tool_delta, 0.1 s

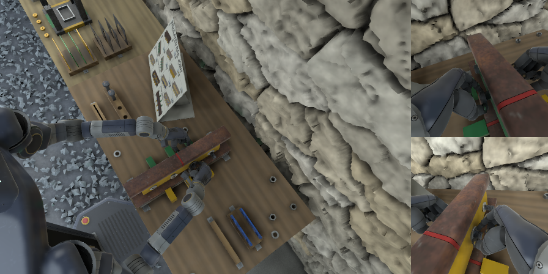R 28 1196 383, -40 71 59, 83 0 56, 8, tips 14 30 124, 15 64 125, 6 43 72, -10 40 64, -22 40 59. L -21 1196 460, 25 90 -35, -83 1 -56, 16, tips 15 -24 124, 16 -65 125, 7 -44 63, -10 -42 56, -22 -42 51. Base. Camera 1286, 6 91 40, 100 -7 0

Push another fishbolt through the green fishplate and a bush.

R500500500500500500501t500500500i500500500m500500499r500500500l500500500 L501500501487500494485t502480494i503520493m500500500r500500500l500500500 B500500500
